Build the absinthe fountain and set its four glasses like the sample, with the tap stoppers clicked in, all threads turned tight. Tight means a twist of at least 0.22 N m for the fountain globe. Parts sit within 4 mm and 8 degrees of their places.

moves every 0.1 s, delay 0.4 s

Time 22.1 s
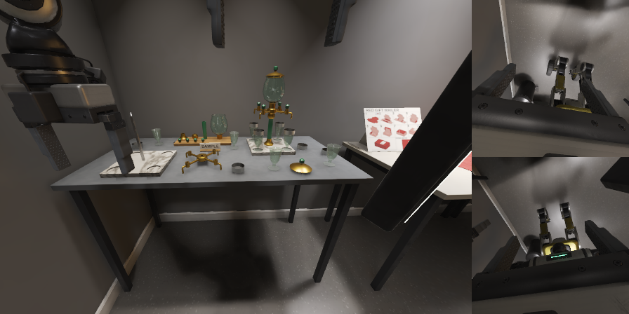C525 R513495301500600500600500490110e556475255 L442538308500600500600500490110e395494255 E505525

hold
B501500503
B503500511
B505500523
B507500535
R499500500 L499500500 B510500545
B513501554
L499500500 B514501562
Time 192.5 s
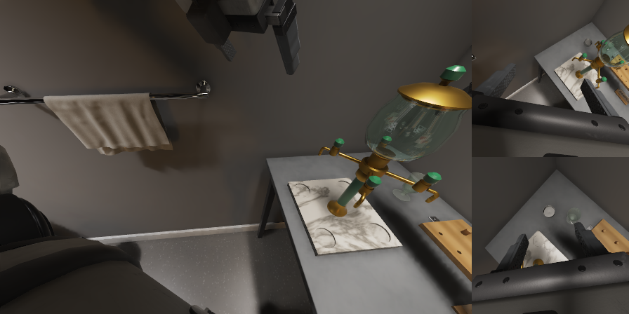C543 R631549325527584547587500450078e621516228 L512520322548571552574500432110e416494304 E525543

R521548498506498498500e503516491
R521548500506498498500e502516495
R521547501506499497500
R518543500505499497500
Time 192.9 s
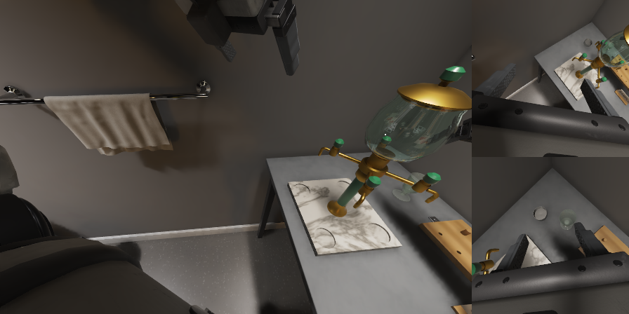C543 R641570321528580553589500454078e625527220 L512520322548571552574500432110e416494304 E525543

R513536498504499498500
R508523498503500499500
R504510498
R501502499
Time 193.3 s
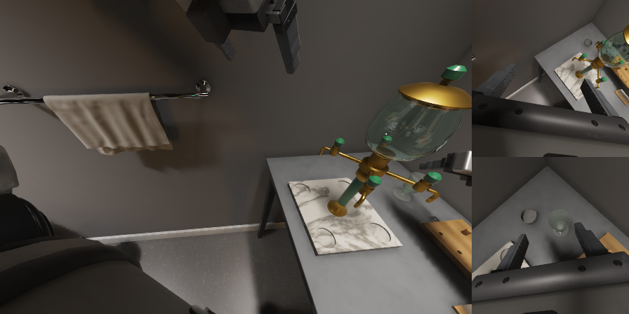C543 R650591321529574560590500456078e626534217 L512519322548571552573500432110e416494304 E525543

hold
hold
R504510510
R508521520
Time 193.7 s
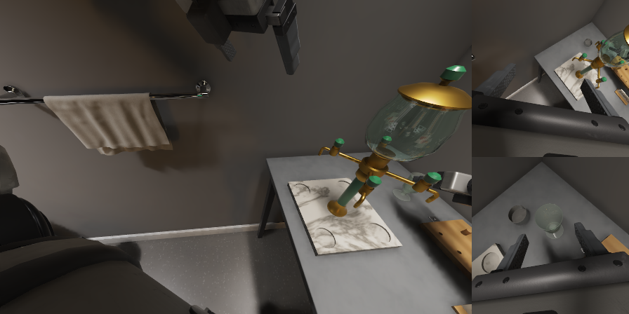C543 R653601320530571564590500457078e626539218 L512520322548571552574500432110e416494304 E525543

R510527525
R510526524
R508520519
R506514514
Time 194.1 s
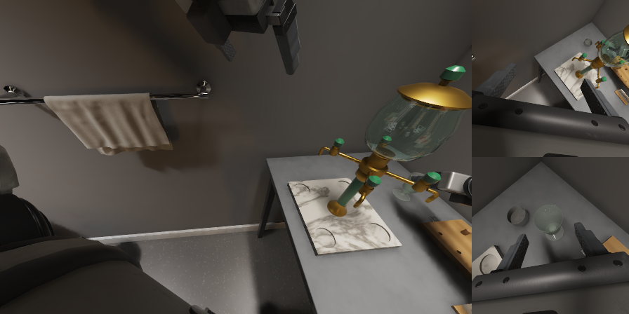C543 R655604323530571564590500457078e626540220 L512519322548571552574500432110e416494304 E525543

R504507508
hold
hold
hold
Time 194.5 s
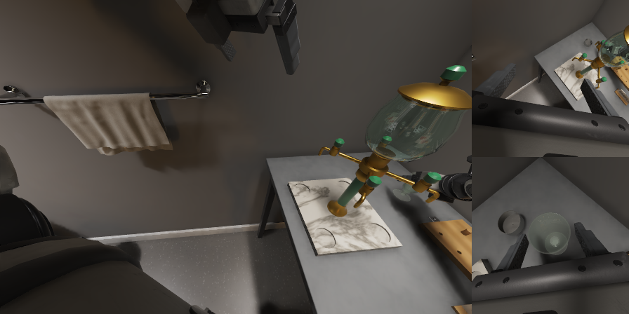C543 R658614332530571564590500457078e621547233 L512520322548571552574500432110e416494304 E525543

R500500500501500500471
hold
hold
hold
R500495500e501493501
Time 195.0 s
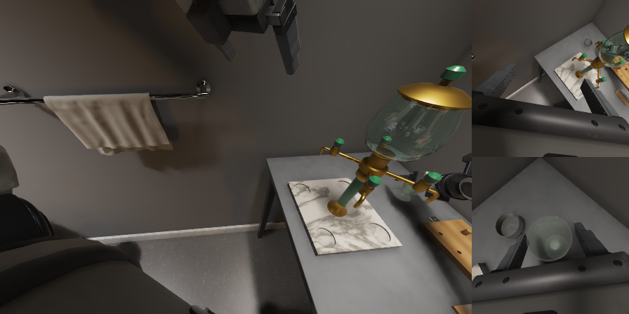C543 R659615333530571564590500457078e620549235 L512520322548571552574500432110e416494304 E525543

R500486500499500500494
R497480501500496500500
R490482501500490500500
R483486502500485500500
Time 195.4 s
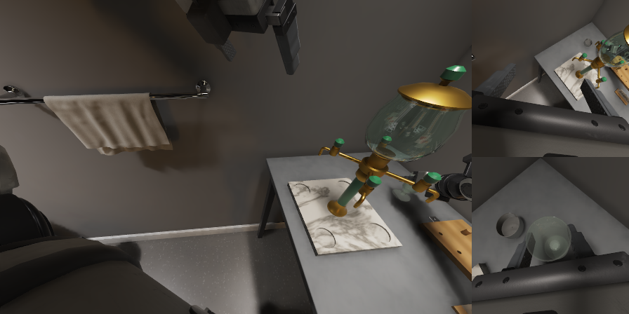C543 R659615333530570564590501457055e620549235 L512520322548571552574500432110e416494304 E525543

R476489503500482500500
R470490503501481500500
R468490503501481500500
R468489504500482500500
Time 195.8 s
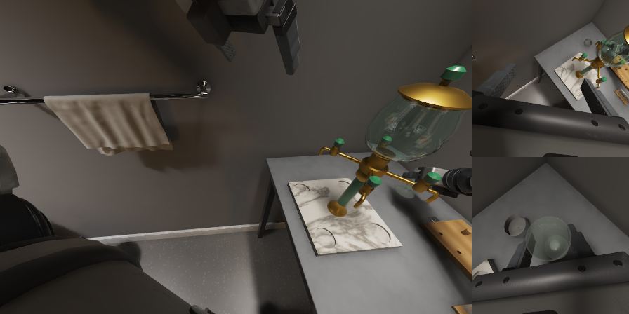C543 R657609333526571566593500463055e621545233 L512520322548571552574500432110e416494304 E525543

R467491504500481500500
R467492503500481500500
R468492502500481500500e499501502
R468494503500481500500e498500506
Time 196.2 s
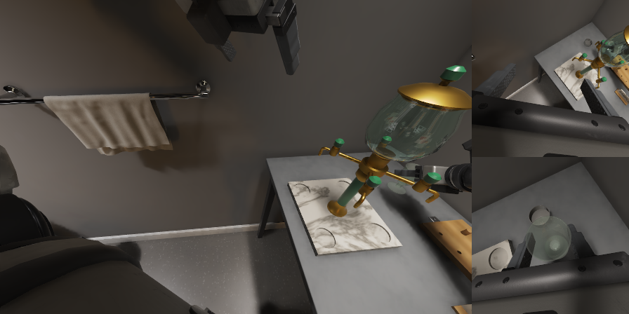C543 R646605335507570571599500489055e623546229 L512520322548571552574500432110e416494304 E525543

R468496503501481500500
R468500503500482500500
R469503502500482499500
R468506503500481500500
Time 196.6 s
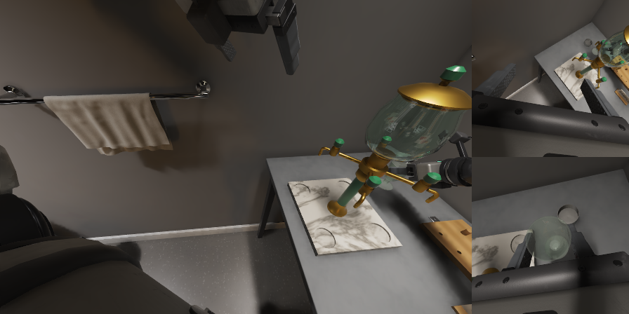C543 R632601336488570570599501517055e622547229 L512520322548571552574500432110e416494304 E525543

R469509503500481500500
R472509505500483500500
R477508505499486499500
R484505504499491499500
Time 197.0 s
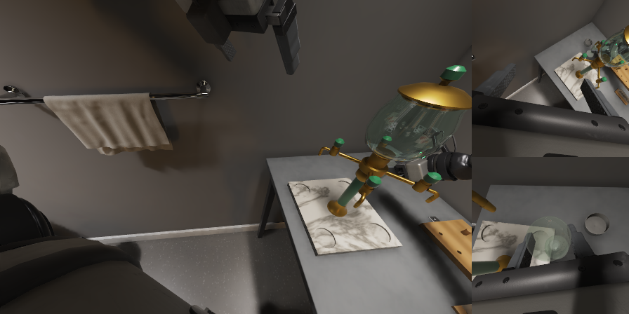C543 R618601338469570564590500543055e621549233 L512520322548571552574500432110e416494304 E525543

R493501502500496500500
R499500500
hold
hold
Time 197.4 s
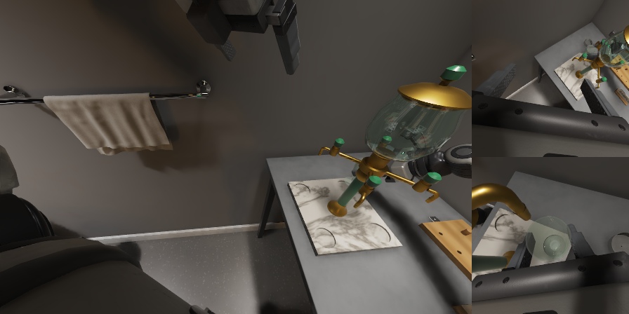C543 R606604339454571554577500564055e616553240 L512520322548571552574500432110e416494304 E525543

R501501499
R501504499500500501500
R501511499
R500516500
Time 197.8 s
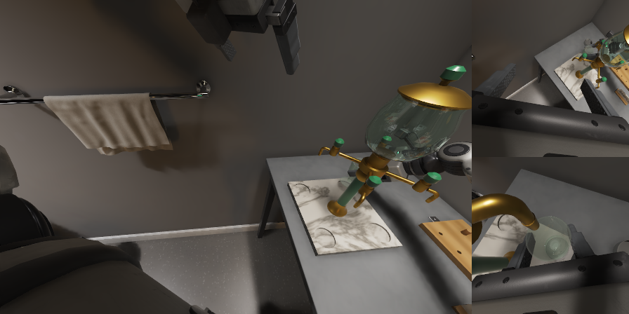C543 R604605340452571552574500567055e615554242 L512520322548571552574500432110e416494304 E525543

R500515500
R500510500
R500505500
R500501500
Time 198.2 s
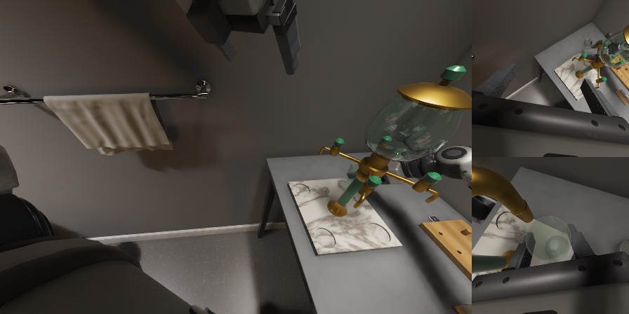C543 R605608340452570552574501567055e615555242 L512520322548571552574500432110e416494304 E525543

hold
hold
R500501500500500500523
hold
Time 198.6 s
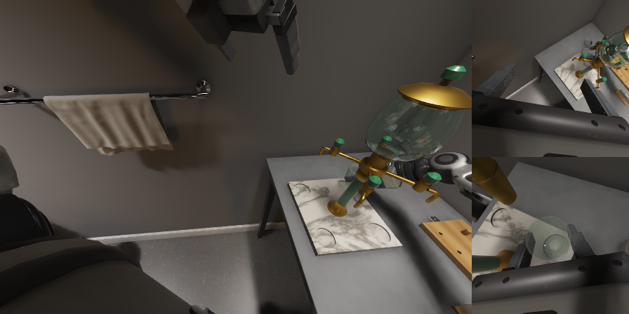C543 R604612340452570552574501567055e613557243 L512520322548571552574500432110e416494304 E525543

hold
hold
R505493495e505493494
R513481486e513486485
R522476476500501500500
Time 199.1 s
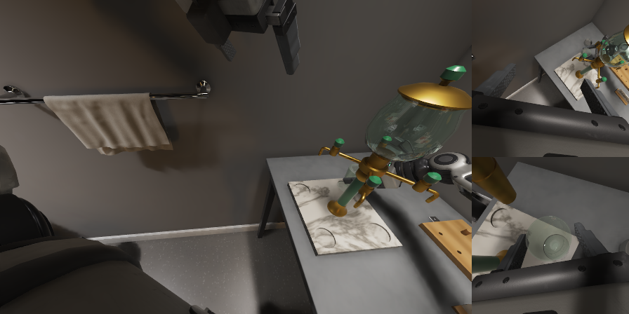C543 R604612340452570552574501567078e613558243 L512520322548571552574500432110e416494304 E525543

R528481466499502500500
R530488459499503500500
R527494453499504499500
R518496449499506498500
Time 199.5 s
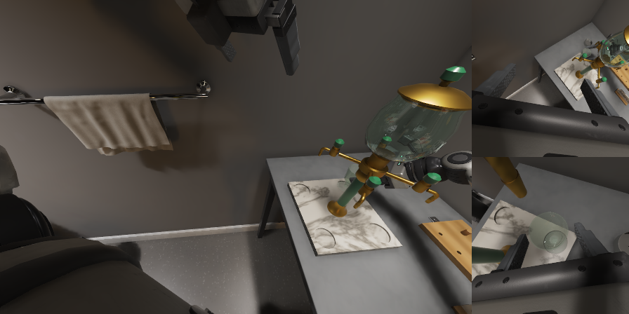C543 R608607336452570552574501567078e616555240 L512520322548571552574500432110e416494304 E525543

R508496446498508498500e512483442
R495494447497508498500
R483490450496509498500
R472488455495509497500
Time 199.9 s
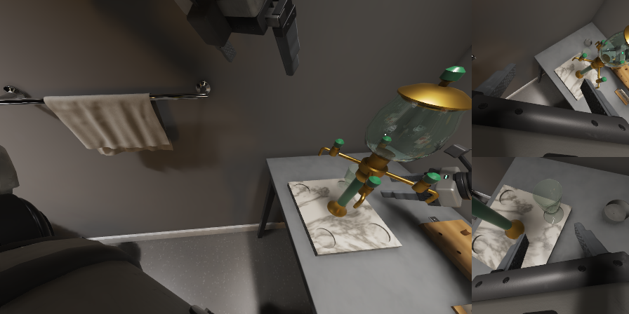C543 R620603317456572554578500562078e624551222 L512520322548571552573500432110e416494304 E525543

R464487461494509497500
R457485470492509497500
R453483479491509496500
R455482486492508496500
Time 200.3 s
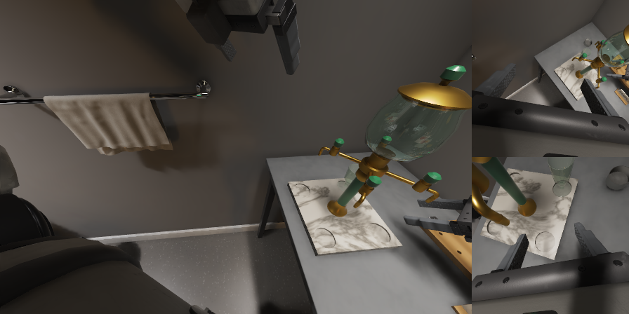C543 R616599295467576556586500551078e626543197 L512520322548571552573500432110e416494304 E525543

R462482493493506497500
R474487498495504499500
R488494500
R497499500499500500500
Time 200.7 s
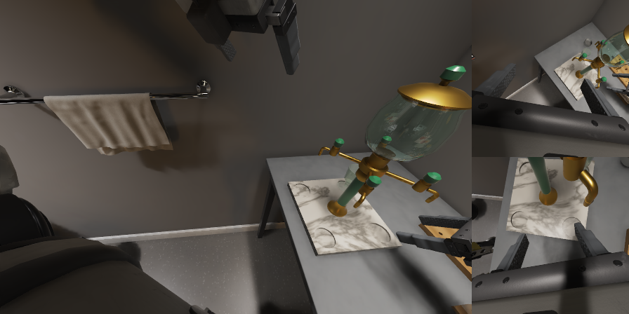C543 R598593284479583551592500539078e624539185 L512520322548571552574500432110e416494304 E525543

hold
hold
B500500498
B500500491
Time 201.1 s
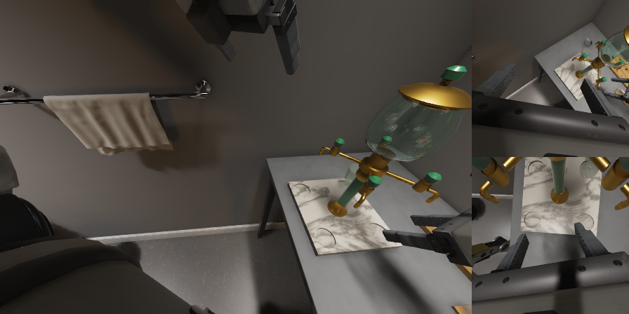C543 R589588282483586547594500534078e626538189 L512520322548571552574500432110e416494303 E525543

B500500482
B500500472
R501500499 L501500500 B500500462
B500500453
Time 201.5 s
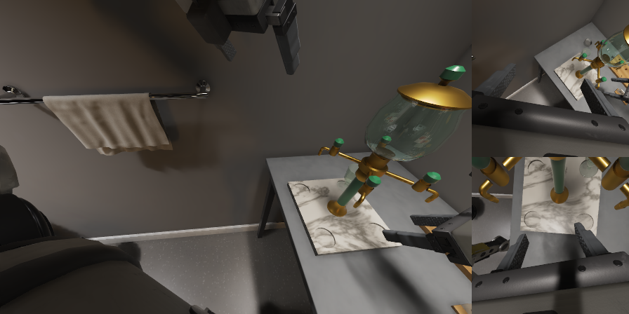C543 R589588282483587547594500535078e626539190 L512520322548571552574500432110e416494303 E525543

B500500445
B500500439
L501500500 B500500433
R500500499500501500500 B500500427
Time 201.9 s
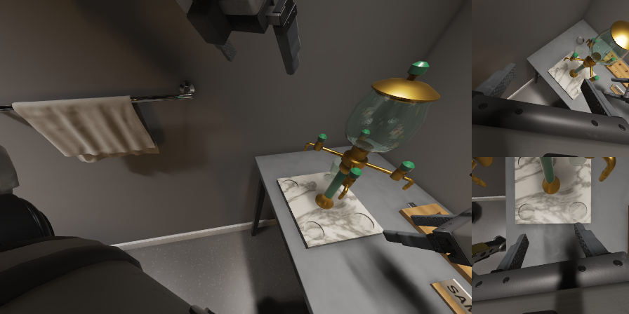C543 R589588282483587547594500535078e626539192 L513520322548571552574500432110e415494302 E525543

B500500423
B500500420
B500500418
B500500418
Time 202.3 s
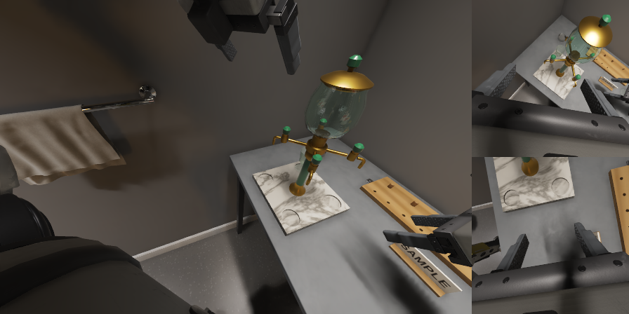C543 R589588282483587547594500535078e626538193 L513520322548571552574500432110e414494301 E525543

L500500499 B500500419
B500500421
B500500424
B500500428
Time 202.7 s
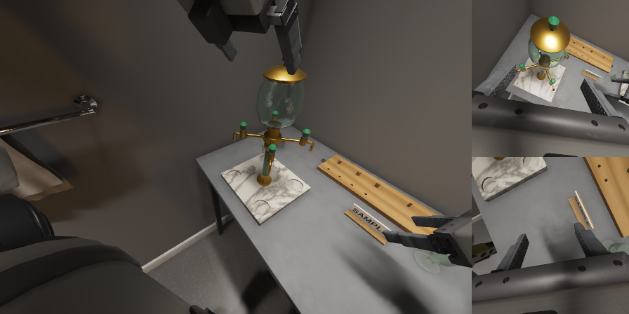C543 R589588282483587547594500534078e626538193 L513520322548571552574500432110e414494301 E525543

B500500433
B500500440
B500500447
R500500501 B500500455
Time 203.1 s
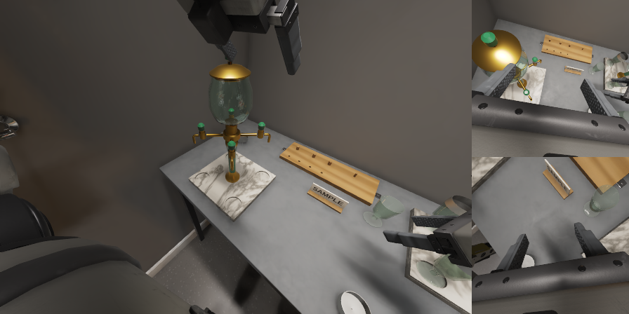C543 R589588282483587547594500534078e626538193 L513520321548571552574500432110e414494301 E525543

L499500500 B500500464
B500500473
B500500483
R499500501500499500500 L499500501 B500500493
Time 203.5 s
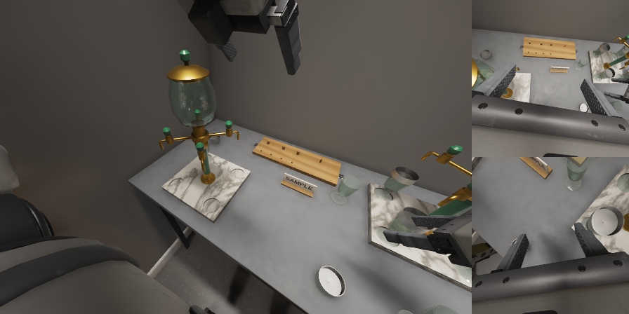C543 R589588282483587547594500534078e626538191 L513520321548571552574500432110e415494302 E525543

hold
hold
hold
hold
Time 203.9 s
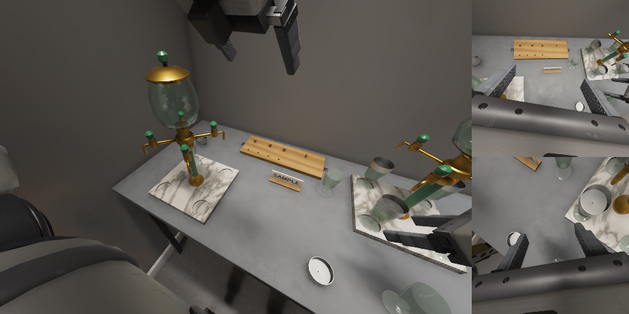C543 R589588282483587547594500534078e625538190 L513520321548571552574500432110e416494303 E525543

R493501511503505501500
R486502522507509502500
R482503529509512503500
R482504532510514503500
R484506534511514502500
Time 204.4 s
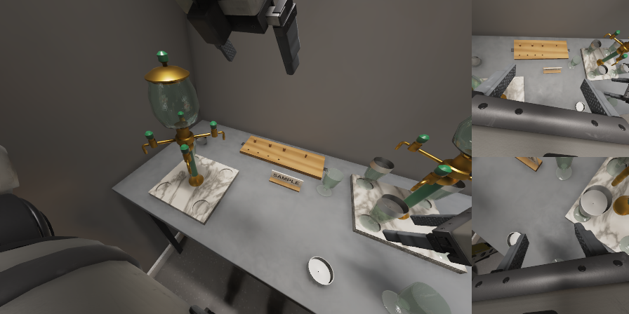C543 R589588283483587547594500535078e626539190 L512520322548571552574500432110e416494304 E525543

R487509535511514502500
R492511535511514501500
R497513535512515501500
R504516533512515500500
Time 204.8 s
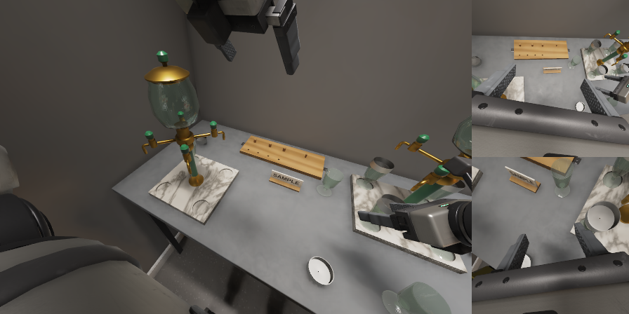C543 R582589294489580559598500519078e627542200 L512520322548571552574500432110e416494304 E525543

R509518530511514499500
R513516524509512499500e491519515
R513512518507510499500e493513510
R509507509504506499500
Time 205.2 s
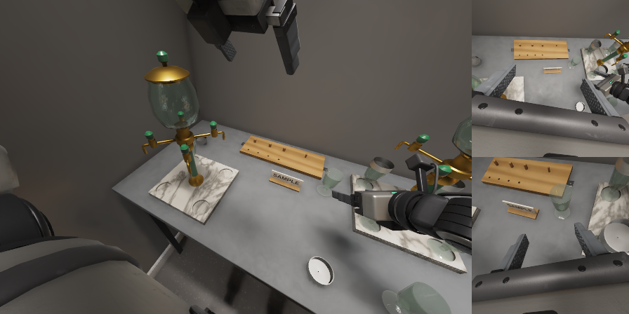C543 R579594309502569573600500498078e625552215 L512520322548571552574500432110e416494304 E525543

hold
R501500500
hold
hold
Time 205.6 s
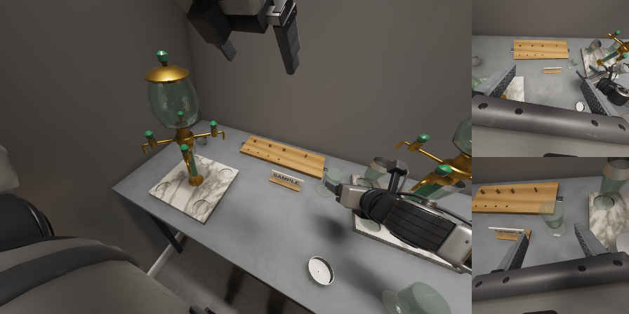C543 R583601320516558580598501480078e621561222 L512520322548571552574500432110e416494304 E525543

hold
R502508510
R505515521
R505519526
R506519526
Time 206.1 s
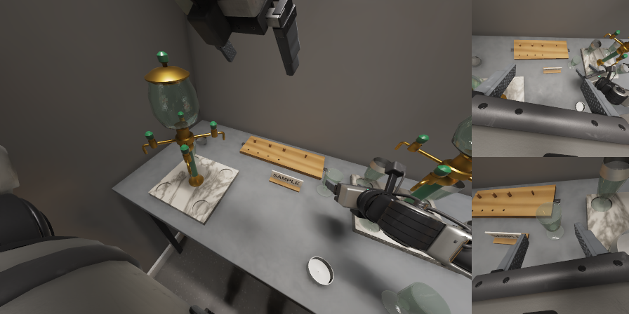C543 R584602320518557580598500478078e621562222 L512520322548571552574500432110e416494304 E525543

R505518526
R505517524e491506517
R504514519e493503514
R503509513
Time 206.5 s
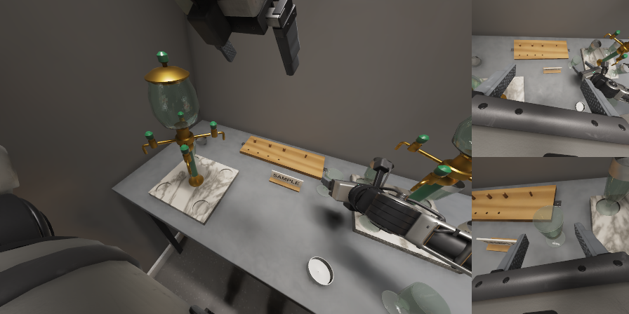C543 R586608329518557580598500478078e618564226 L512520322548571552574500432110e416494304 E525543

R502504507
hold
hold
hold
